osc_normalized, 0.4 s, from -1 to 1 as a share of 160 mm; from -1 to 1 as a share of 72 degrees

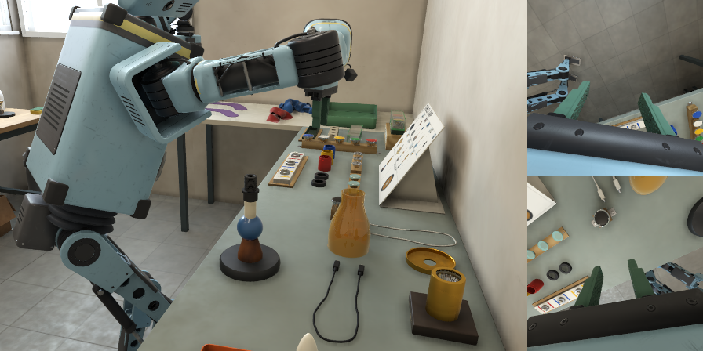R 463 -302 281, 1 0 -100, -91 -41 -1, 39. L 426 432 361, 1 0 -100, 100 8 1, 74. Base. Camera -334 -1153 529, 55 77 -33, 82 -58 2

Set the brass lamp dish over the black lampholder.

[0.013, -0.550, -0.203, 0.002, 0.000, -0.206, 0.45, 0.000, 0.000, 0.000, 0.000, 0.000, 0.000, -0.35, 0.000, 0.000, 0.000]
